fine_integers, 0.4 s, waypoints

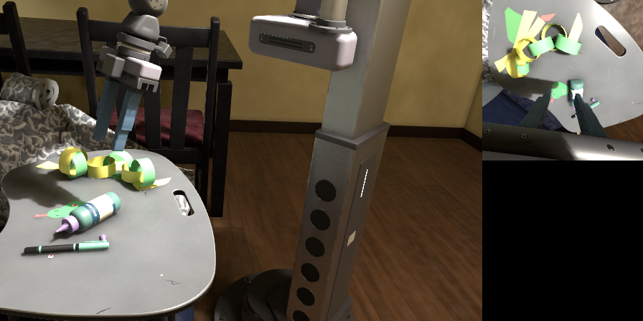R 184 527 779, 7 31 -95, -100 5 -6, 50. Camera -469 992 1108, 53 -74 -42, -79 -61 8
18417,52729,77901,-19845,20596,2516,5000

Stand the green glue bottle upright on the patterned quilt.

15044,56857,76737,-22460,20098,1943,7200
